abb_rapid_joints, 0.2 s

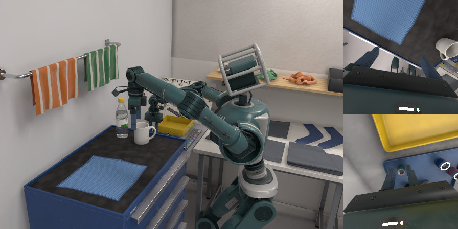R joints 92 62 -114 62 -78 71 105, 499 -518 34, 0 1 -100, -96 29 0, 31. L joints 136 24 -117 72 -50 98 -139, 493 156 384, 0 0 -100, 0 -100 0, 110. Torso joints 360. Base. Camera 254 1513 973, 6 -93 -37, -100 -7 2
T_ROB_R: MoveAbsJ [92.3,61.7,-113.6,62.4,-78.1,71.4,105.2], vmax, fine, tool0;
T_ROB_R: g_MoveTo 30.5;
T_ROB_L: MoveAbsJ [135.7,23.8,-117.3,71.9,-49.6,98.2,-139.1], vmax, fine, tool0;
T_ROB_L: g_MoveTo 110.0;
Set_torso [360.0];
Set_base [0.0,0.0,0.0];

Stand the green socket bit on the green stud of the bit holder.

T_ROB_R: MoveAbsJ [91.4,61.4,-113.6,62.0,-78.0,70.6,105.3], vmax, fine, tool0;
Set_base [0.0,-0.1,0.0];
